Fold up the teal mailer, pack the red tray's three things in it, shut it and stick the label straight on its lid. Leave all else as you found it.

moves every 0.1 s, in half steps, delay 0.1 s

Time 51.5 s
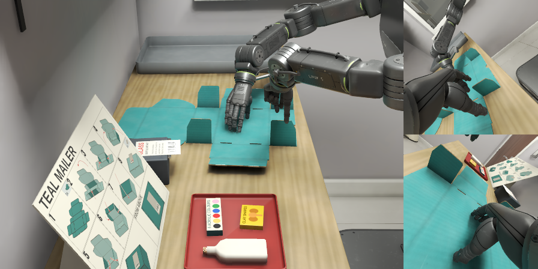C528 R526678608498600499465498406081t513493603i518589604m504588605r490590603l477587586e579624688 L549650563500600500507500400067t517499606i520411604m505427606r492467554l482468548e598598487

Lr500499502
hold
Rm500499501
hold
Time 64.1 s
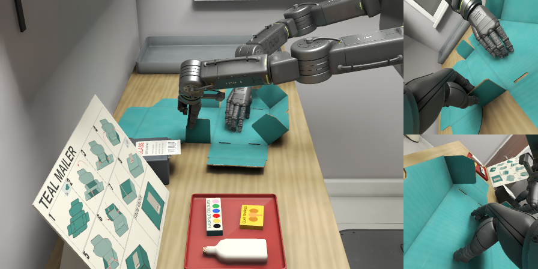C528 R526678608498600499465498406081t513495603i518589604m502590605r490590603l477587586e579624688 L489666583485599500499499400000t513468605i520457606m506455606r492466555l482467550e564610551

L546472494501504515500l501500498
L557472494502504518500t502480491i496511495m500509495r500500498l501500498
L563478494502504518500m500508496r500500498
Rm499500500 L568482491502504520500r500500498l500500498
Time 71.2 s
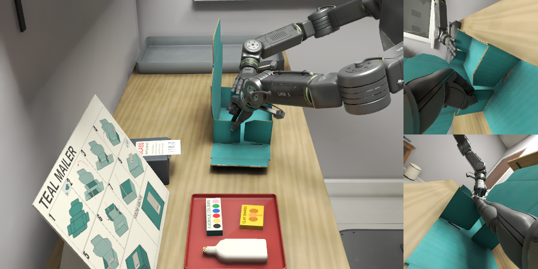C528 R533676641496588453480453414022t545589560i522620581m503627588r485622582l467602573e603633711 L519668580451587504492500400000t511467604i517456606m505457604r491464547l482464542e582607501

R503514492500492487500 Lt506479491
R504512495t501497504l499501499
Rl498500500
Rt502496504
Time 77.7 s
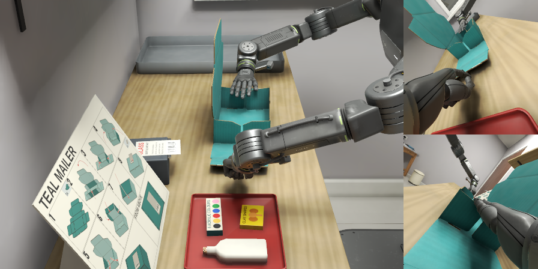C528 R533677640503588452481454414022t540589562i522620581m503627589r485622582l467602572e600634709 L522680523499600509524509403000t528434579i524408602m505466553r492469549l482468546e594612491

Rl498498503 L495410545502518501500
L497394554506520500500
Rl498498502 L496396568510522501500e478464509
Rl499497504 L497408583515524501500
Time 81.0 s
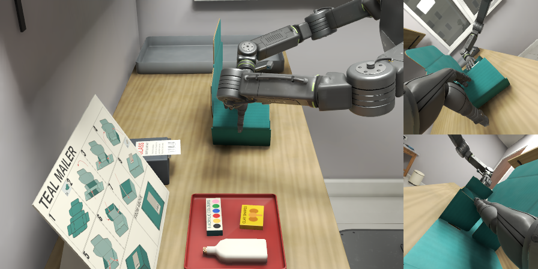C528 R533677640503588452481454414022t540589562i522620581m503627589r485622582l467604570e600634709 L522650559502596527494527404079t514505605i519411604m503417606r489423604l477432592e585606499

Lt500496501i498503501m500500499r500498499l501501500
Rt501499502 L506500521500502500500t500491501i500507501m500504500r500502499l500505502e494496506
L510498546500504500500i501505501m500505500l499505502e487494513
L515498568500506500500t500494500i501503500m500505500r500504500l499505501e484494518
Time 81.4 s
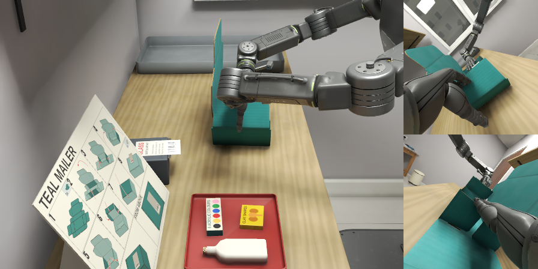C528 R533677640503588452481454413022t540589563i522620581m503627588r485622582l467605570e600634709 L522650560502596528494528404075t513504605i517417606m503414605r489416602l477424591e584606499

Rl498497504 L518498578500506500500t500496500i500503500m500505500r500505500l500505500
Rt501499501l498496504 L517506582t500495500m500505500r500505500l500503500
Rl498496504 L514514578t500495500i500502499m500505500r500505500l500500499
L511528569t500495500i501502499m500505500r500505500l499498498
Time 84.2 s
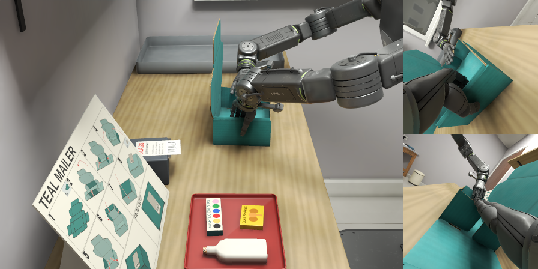C528 R533677640503588452481453414023t541589562i522620581m503628588r485622582l466604571e600634708 L526670580477597504490501401021t512479603i518445605m503446604r490445601l476447592e579605505

L497504491510500501500t502482495i499515495r500501500
Rl500495505 L496502488510500501500t502482495i499517495m501507498l500502500
Rm500502497l500494506 L496502488510500501500t502481494i499518494m501508497r500501500
Rl499497503
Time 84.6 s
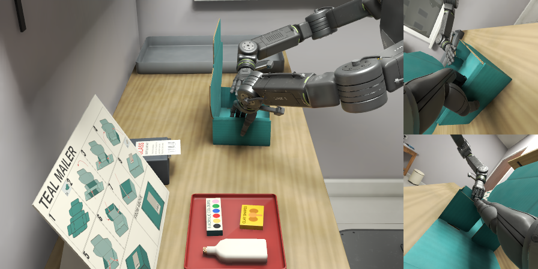C528 R533676640502588452481453414023t541588563i522620581m503627588r485622582l467604571e600634709 L525670580475597509490506401018t512475603i518445606m504446605r490446601l476449592e581607503

Rt501500500l499495505 Lt502482494i499520492m500510496r500501500
Rl499498502 L498502493503498499500t502481493i498521491m500511495r500502500
hold
R505516497501500492500t501500500l499498501 Lt503479492i498522491m500512495r500502500
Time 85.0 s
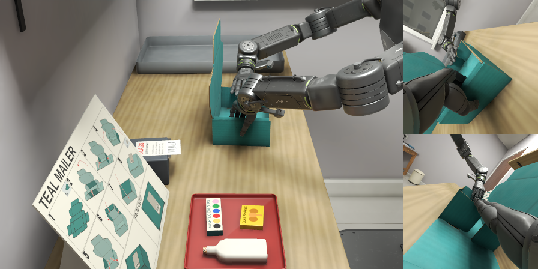C528 R533676640501588452482453414022t541589563i522620581m503627589r485622582l467603572e600633709 L525671579475596511490509401016t512474603i517445606m503446605r490446601l476450592e582608503

Rl499498501 Lt504478491i501522491r500503499
Rt502499500l499497501 L499502497497500501500t503485495i502516495m501508497r500502499
Rt501499500 L499500504489500501500t501496499i502504499m501502499r500500499
Rl499496503 L499502508482500502500t500501500i501499500m500499500r500499500l500499500
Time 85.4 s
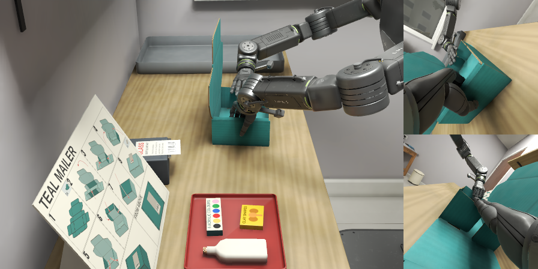C528 R533677640502588452481453414022t542589562i522620581m503627589r485622582l467603571e600634709 L525671579475596510490508401016t511475603i515446605m503446605r489447601l476450592e582608503

Rt502499501l499499500 L499510508485500501500t500501500i500498500m500498500r500498500l500498500
R503510499t502499502l498501499 L499518508t500501500i500498500m500497500r500497501l500497500
Rt501499502 L501524504t500501500i500498500m500497500r500496501l500497500e489500513
Rl499501499 L501524503t501504500i500494500m500493500r500493501l500492500e492502510
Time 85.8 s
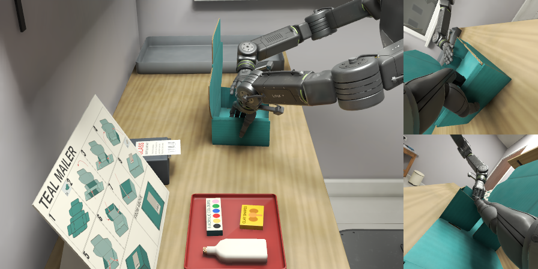C528 R533677639503588452481453414022t542589561i522620581m503627589r485622582l466603570e600634708 L525672580474597503490501401024t511479604i515443605m503443605r489445601l476448592e580606505

Rl499497503 Lt502505501i501494500m500493500r500494500l500490500e496506507
Rt501498503l499497504 L500510500t502505501i502495500m500494500r500495500l500490500
Lm500498500l501494500
Rt501497503l500497504 Lt501500500i502500499m500501500
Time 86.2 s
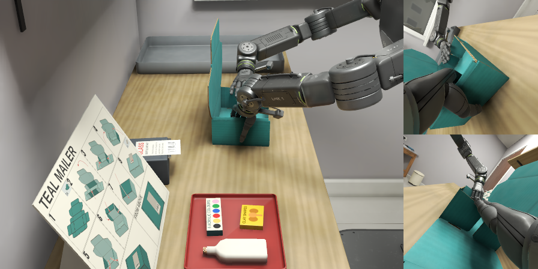C528 R533677640503588452481453414022t542589562i522620581m503627589r485622582l466603570e600634708 L525675580475597503490501401037t512485604i516435606m503436605r489438602l476437592e579607506

Lt500499500i503501499
Rl499498502 Lm500502500
Rl499499502 Li502502500
Li500503500
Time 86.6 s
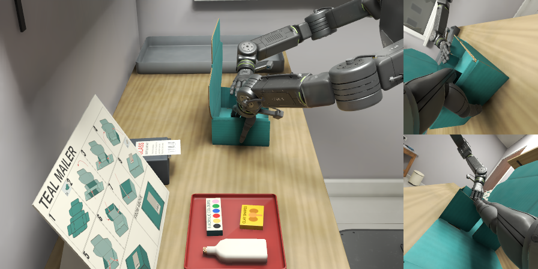C528 R533677640503588452481453414023t541588562i522620581m503627588r485622582l467603571e600634708 L525675580475597503490501401036t513484604i519435605m503436605r489437602l477435592e579607506

Rt503498503 L501500496m500502499
Rl499496505 Li499503500
Rt503498502
Rt500499502 Li499503500
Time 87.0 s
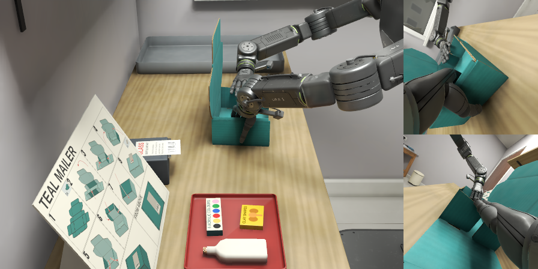C528 R533677640503588452481453414023t542588563i522620581m503627588r485622582l466604570e600634708 L525675580475597503490501401035t513484605i519436605m503437605r489437602l477435592e579607506

Rl499495505
Rt500500501 Li499504500m500502500
Rl499496504 Lt500499500i499502500m500501500r500501500l500501500
Lt500495500i499500500m500499500r500505500l500505500
Rt501499501 L499498496
L499498496502500501500t500495500r500505500l500505500
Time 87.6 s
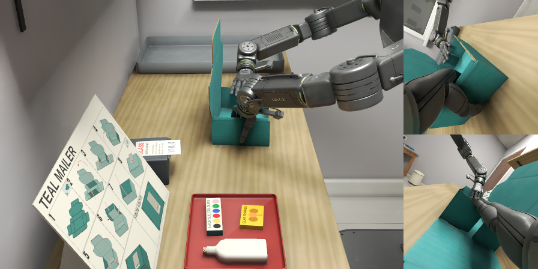C528 R533677640503588452481453414023t542589563i522620581m503627588r485622582l467602572e600634708 L525675580475597503490501401034t513483605i517436605m503437605r489439602l477437592e579607505

L500498494504500499500t500496500r500499500l500505500
Rl499498503 L500500494506500500500t500496500l500505500
Rt501499501 L500500494507498498500t500498499r500502499l500498500
Rl499497503 L498500493509498499500t502483494i500511498m500506499r500504499
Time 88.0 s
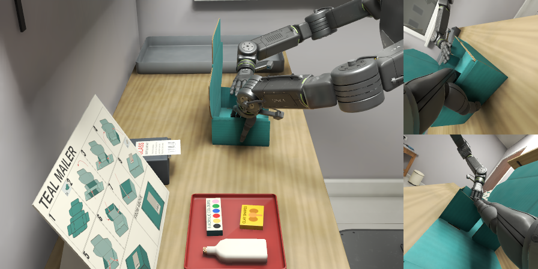C528 R533677640503588452481453414023t542589563i522620581m503627588r485622582l466603572e600634708 L525674579475597505490502401030t513478605i517435605m503436605r489438603l477444592e580608505

Rl499497503 L499498491513500498500t504469486i500520495m500511497r501506498
Rl499496505 L499498491515500499500t505463480i500525493m501513496r501508498
L500498494518500498500t505467482i500522493r501508498l500501500
Rl499497503 L501498496520500498500i499522493m501512496r500508498l500502500
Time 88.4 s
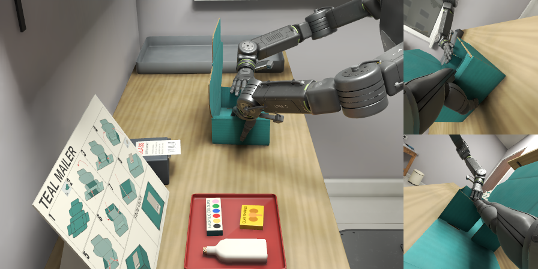C528 R533676640502588452481453414023t542588563i522620581m503627588r485622582l466604571e600634709 L525674578476596511490508401018t513470602i517439605m503439605r490440602l477440592e582610503

Rt500499500 L501498496522500499500r500508498
Rt500500499 L499498496517500499500t505470483i499520493l500502500
Rt501500500 L499498496513500500500l500502500
Rt503499500l499496504 Lr501508498l500503500
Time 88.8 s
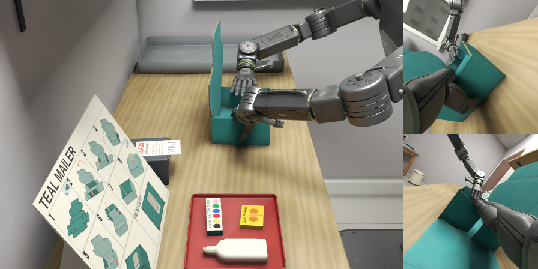C528 R533676640502588452481453414023t541588563i522620581m503627588r485622582l466604571e600634709 L525675578477595520490518402014t512469602i517443605m504442604r489442602l477442592e584614502

Rt502500500l499497503
Rt500499500l499496503 Ll500501500
Rt501500500l499496503
Rt500500501l499497502 L500498500500500500500t504479490i500512496m500506498r500505499
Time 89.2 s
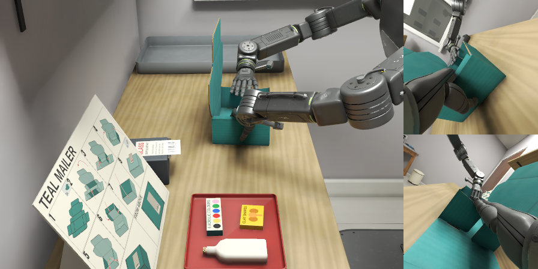C528 R533676640501588452481453414023t542588562i522620581m503628588r485622582l467603572e600634709 L525674578477595522490520403013t512469602i517444605m504443604r490443602l477442592e584615501

Rt502499500l499498501 L501498504489500503500t501495498i500503499m500501499r500501500
Rt499500500m500502497l499498500 L501498509478500503500t500501500i500499500m500499500r500499500l500499500
Rm500501498l499499500 L503500511469500504500t500501500i500499500m500499500r500499500l500498500e473450518
Rt501500500m500502497l499499499 L502500513469498504500t500501500i500499500m500498500r500498500l500497500
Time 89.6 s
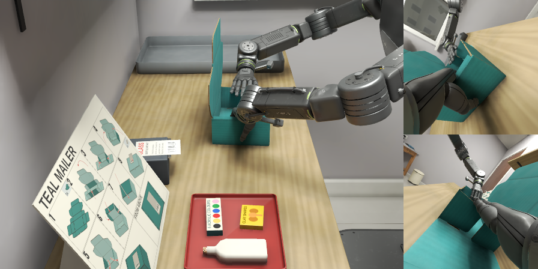C528 R533676640501588452481453414023t542588562i522620581m503627588r485622582l466604571e600634709 L525674578476596515490513401018t513472603i517441605m504441604r490442602l477442592e583613502

Rt502499500m500502497l499499499 L501500511478498503500t500500499i500498500m500498500r500497500l500497500
Rt501500501l498499499 L501500509t500507500i500495500m500494500r500495500l500494500
Rl498499499 Lt500509500i500493500
Rl498500498 Lt500510501i500494500m499496501
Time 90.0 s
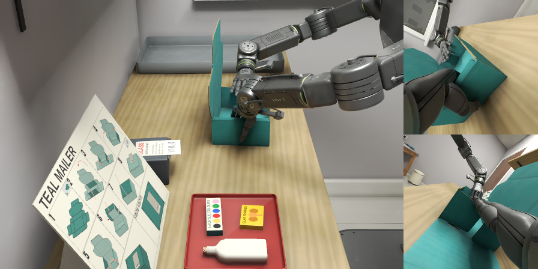C528 R533677640502588452481453414023t544588562i522620581m503627588r485622582l466605569e600634709 L525675579475597503490501400028t513478603i517437605m504437604r490438602l477436592e579607505

Rt498499501l499499499 Lt500506501i501496500m499500501
Rl499500498 Lt500502501
Rt499499501l499500498 Li500501500
Rl499500498 Li500503500
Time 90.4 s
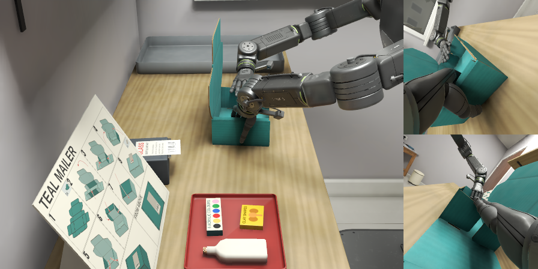C528 R533677640502588452481453414023t543588562i522620581m503627588r485622582l466607567e600634709 L525675580475597503490501400039t512485604i518432605m503435605r490436602l477434592e579606505

Rt502498502l499500498 Li500505500
Rt501499502l499499499 Lt500499500i500501500r500501500
Rl499499499 Lt500495500r500505500l500504500
Rt501498502l499499499 L501500498m500499500
Rt499499502l498499499 Lt500495500r500505500
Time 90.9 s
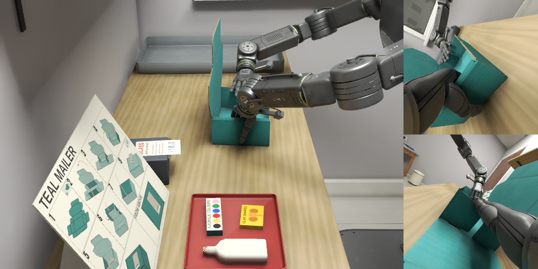C528 R533677640503588452481453414023t543588562i522620581m503627588r485622582l466608566e600634709 L525675580475597503490501400036t513484605i518434605m503436605r490438602l477435592e579606505

Rl498499500 L499500496503500499500t500496500r500500499l500504500
Rt502498503l498499500 L499500496504500499500t500496500l500504500
Rt501498503l499498500 L500498494506500500500t500496500l500504500
Rt500499503 L499498496508500501500t500496500l500505500
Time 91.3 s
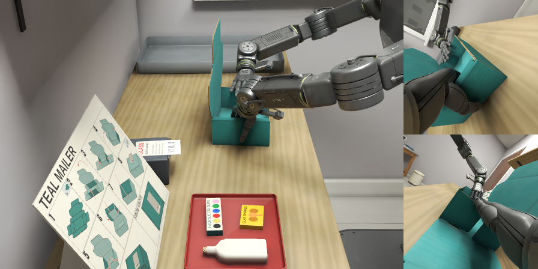C528 R533677640503588452481453414023t542588562i522620581m503627588r485622582l466608565e600634709 L525675579475597504490501401032t513479605i518434605m503435605r490439602l477440592e580607505

Rl499499500 L499498496509500499500t500496500r500500501l500505500
Rt499499503l500498501 L500500494511500499500t500499500l500501500
Rt498499503l500498502 L500498494511500497500t501490497i500506500m500504500r500501500l500494500
Rt499498503l500497503 L500498494513500498500t503474489i500514498m500508498r500505499
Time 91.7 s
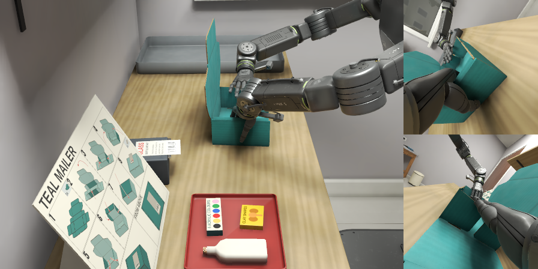C528 R533677640504587452480453414022t543589562i522620581m503627588r485622582l465607565e600634708 L525674579475596509490506401029t513475605i518434605m503434605r490437603l477443592e581609504

Rl501498503 L500500494515500499500t505463479i499522495m500512497r500507498l500497499
Rt499498503l501498504 L501498496518500498500t505466479i499520494m500510496l500501499
Rt498499503l501498504 L503498499520500498500t505467480i499520493m500511496r500507498
Rt497499503l501498504 L502498501515500499500l500502500
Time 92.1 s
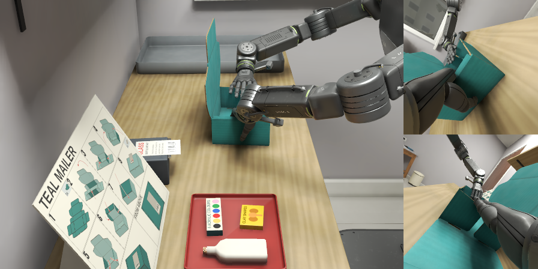C528 R533677639504587452480453414023t543588562i522620581m503627588r485622582l465605567e600634708 L525675577476596516490514401014t513467602i517441605m503440604r489440602l477439592e583612502

Rl501498504 Lm501510497l500503500
L501498503i500518494
Rl501497504 L501496503504500501500
Lm500509497r501506499
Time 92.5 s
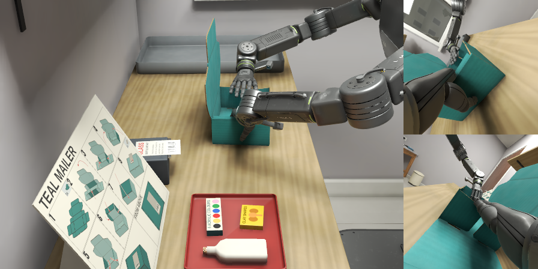C528 R533677639503588452480453414023t542588563i522620581m503627588r485622582l466605568e600634708 L525675577477595521490519402012t512466602i517443604m504442604r489441602l477441591e584614501

Rl501497505
Rl501497505 L503498503499500502500t504478489i499511497m500506498r500504499
L502500507489500503500t501494498i500503499m500501499r500501499l500501500
L503500511478500503500t500501500i500499500m500499500r500499500l500499500
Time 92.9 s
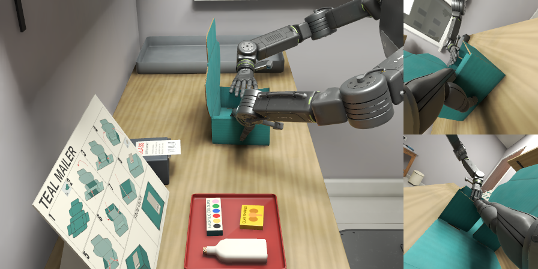C528 R533677640503588452481453414023t542588563i522620581m503627588r485622582l466605569e600634709 L525674577477595521490519402012t512467602i518442605m504442605r489442602l477441591e584614501

Rl500495507 L502500513469500504500t500501500i500499500m500499500r500498500l500498500
Rt499500501l500494507 L502500513469500504500t500500499i500499500m500498500r500497500l500497500e471452524
Rt499500501 L501500511478500503500t500499499i500498500m500497500r500497500l500496500e476462521
Rt499500500l499492508 Lt500505500i500495500m500495500r500496500l500496500e484480516
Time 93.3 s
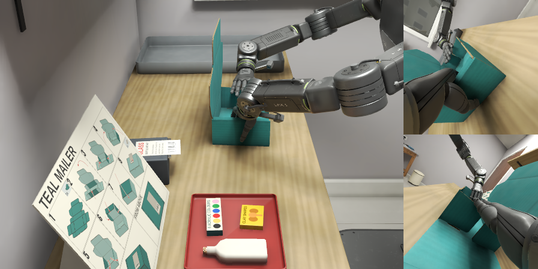C528 R533676639502588452481453414023t541588564i522620581m503627588r485622582l468603572e600634709 L525675579475597506490504401021t512473604i518440605m503440605r489439602l477439591e581609504

Rt499500500l499496504 Lt500509500i500494500m500497500r500498500l500498500
Lt500510500i500495500m500499500r500501500
Rt499501500l498498501 Lt500507500i500496500m500502500r500501500
Rl498499500 Lt500502500i500499500
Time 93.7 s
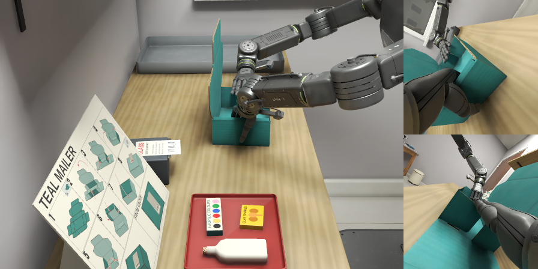C528 R533676640501588452482453414023t541588563i522620581m503627588r485622582l468601575e600633709 L525675579475597503489501401035t512482604i518433605m503436605r489437602l477436592e579606505

Rt499501499l498499500 Li500502500
Rt501499500l498499500 Li500504500
Rt501499500l498498500 Lt500500501i500505501m500502501
Rl499498500 Lt500501501i500501501m500500501l500501500
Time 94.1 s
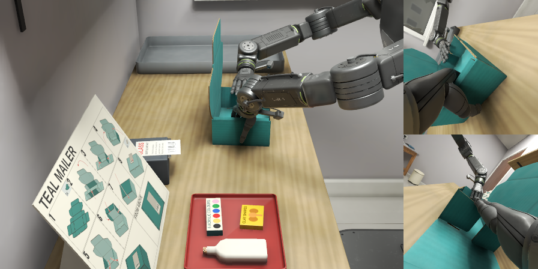C528 R533676640501588452482453414023t542589562i522620581m503627588r485622582l467602573e600634709 L525675579475597503489501401035t512483604i518435605m503437605r489438602l477436591e579606505

Rt499500501l499498500 Lt500496500i500505500r500505500l500505500
Rl499498500 Lt500495500i500501500m500499500
Rt498500501l498498499 L501500498t500495500i500501499l499505500
Rl498499498 L501500498503498499500t500496500r500499500l499505500
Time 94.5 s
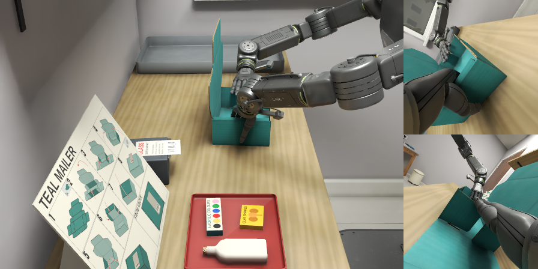C528 R533676640502588452481453414023t543589562i522620581m503628588r485622582l467603573e600634709 L525675579475597503489501401031t512481604i518437606m503437606r489441602l477440592e579606505

L499498496504498499500t500496500r500499500l500505500
Rl499500498 L501498496506500500500t500496500l500505500
Rl499499500 L501498496508500501500t500496500i500500501l500505500
Rt500499502l500499501 L499498496509500499500t500496500i500499500l500499500
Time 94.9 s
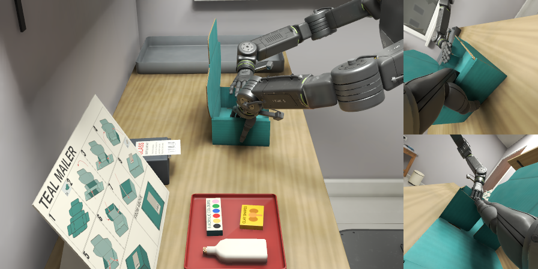C528 R533677640503588452480453414022t540590561i522620581m503628587r485622582l466603569e600634708 L525674579475597505490503401027t513476605i518436605m503436606r489440602l477445592e580607504

Rt500499503 L500500494511500499500t500499500i500501500m500501500l501495500
Rl500499502 L500500494511500497500t502483494i500509498m500506498r500502499
Rt500498503l500499503 L500500494513500498500t504469485i499518496m500511497r500505499
Rt501498503 L501500496515500499500t505463477i499522493m500512495r500506499l500501500
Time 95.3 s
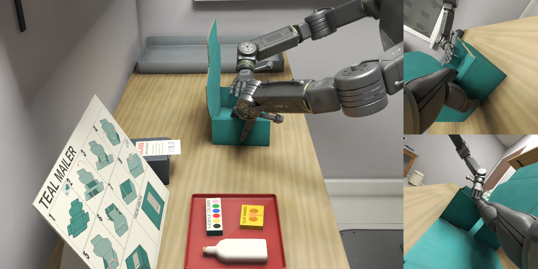C528 R533677640504588452480453414022t541590561i522620581m503628587r485622582l466603569e600634708 L525674578475596510490508401023t513473604i518437605m503438605r489439602l477441592e581609503

Rt501497503 L501498498517500499500t505467480m500510497r501506499
Rt501498503l500498503 L502498501520500498500t506468481i500519494m500510497r501507498l500502500
L500496500517500499500t506469481l500502500
Rl500498504 Lr500507498
